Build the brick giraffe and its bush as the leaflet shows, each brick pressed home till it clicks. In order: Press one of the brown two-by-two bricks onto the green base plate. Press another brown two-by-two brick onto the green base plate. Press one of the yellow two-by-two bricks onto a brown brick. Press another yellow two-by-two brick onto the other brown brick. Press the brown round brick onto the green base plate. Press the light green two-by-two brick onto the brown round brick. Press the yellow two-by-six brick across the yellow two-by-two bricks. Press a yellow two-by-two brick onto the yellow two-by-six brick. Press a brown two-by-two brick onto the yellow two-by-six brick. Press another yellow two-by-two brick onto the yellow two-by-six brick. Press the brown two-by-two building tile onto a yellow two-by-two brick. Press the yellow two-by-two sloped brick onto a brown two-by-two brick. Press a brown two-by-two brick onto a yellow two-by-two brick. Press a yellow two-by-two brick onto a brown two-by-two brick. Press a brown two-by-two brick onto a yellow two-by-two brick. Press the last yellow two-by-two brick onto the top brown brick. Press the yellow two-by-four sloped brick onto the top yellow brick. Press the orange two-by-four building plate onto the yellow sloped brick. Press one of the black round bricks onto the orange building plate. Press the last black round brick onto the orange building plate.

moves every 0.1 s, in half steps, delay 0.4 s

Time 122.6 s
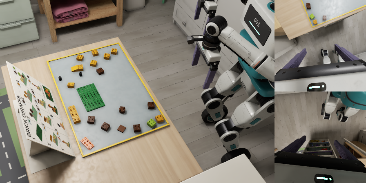C551 R603747566500600500523500403128e629654632 L585733463500600500477500597128e643684418

hold
B502500503
B509500512
B518500524
L497502497 B527501536
B535502547
R499500496 B542502556
L499502498 B547502563
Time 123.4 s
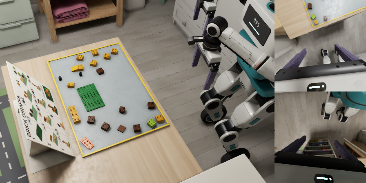C551 R600747564500600500525500403128e626654631 L585733460500600500474500597128e643684417

L499502498 B551503569
B554504573
L501500497 B556504575
B556504575
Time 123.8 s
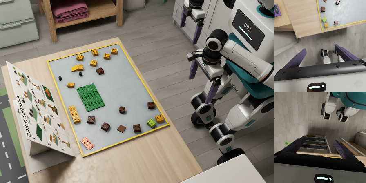C551 R578747541500600500542500409128e590654610 L581733436500600500458500591128e647684404

B554504573
B551504569
B547503564
B541502557
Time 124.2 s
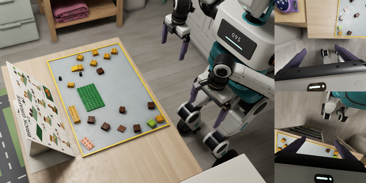C551 R556747506500600500562500421128e552654577 L583734405500600500438500578128e655684389

B535502548
B527501537
R501500502 L501500502 B519500526
L499498504 B510500514
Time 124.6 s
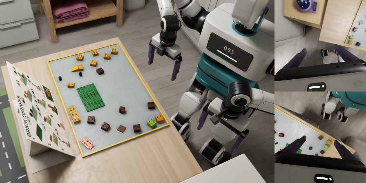C551 R544747473500600500576500435128e526654542 L591734379500600500424500565128e665684378

R499498504 L497498505
hold
R501500502
hold
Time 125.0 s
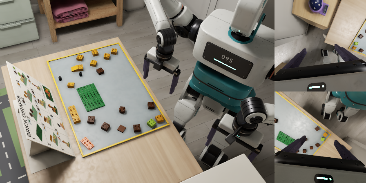C551 R541747458500600500581500442128e517654525 L596734369500600500418500558128e669684374

hold
hold
hold
hold
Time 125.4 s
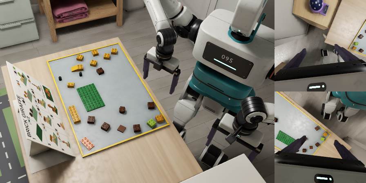C551 R541747459500600500581500442128e517654526 L596733370500600500418500558128e669684374

R496500501500502500500
R490498503498506501500
R485494505498508501500
R480494508496512501500
R474494510496516501500e505502530
R470492511496520501500e508500533
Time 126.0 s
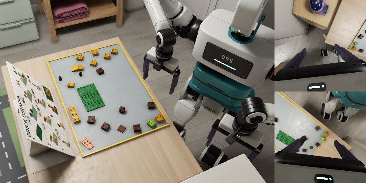C551 R541747459500600500581500441128e517654526 L596734369500600500418500558128e669684374

R466490513494524502500e504508541
R464492518492526500500e505514549
R463492522491528499500e504518553
R463494524492528496500e504524553
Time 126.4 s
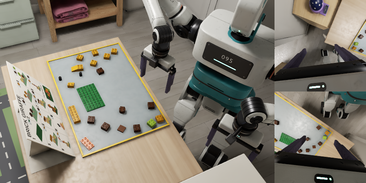C551 R535745461499600497574499433128e517656533 L596733370500600500418500558128e669684374

R463498524492530496500e504528553
R468500525492532494500e502534554
R474502523491532492500e500540554
R477508522491532490500e499548551
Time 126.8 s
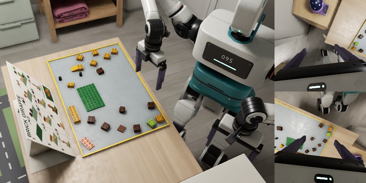C551 R529744464499600492561494421128e518659542 L596733370500600500418500558128e669684374

R483514518490530486500
R491516513489528485500e496558541
R500520508491524484500e491562532
R507524502493522483500e486566523
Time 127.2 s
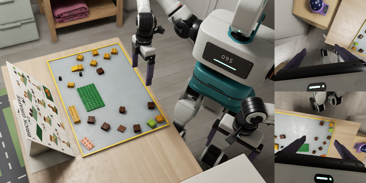C551 R521744470502599483537484408128e518670557 L596734370500600500418500558128e669684374

R513526494494520481500e483566514
R521526487496514480500e476572505
R528526483496510480500e475572495
R535526477497508482500e474568485
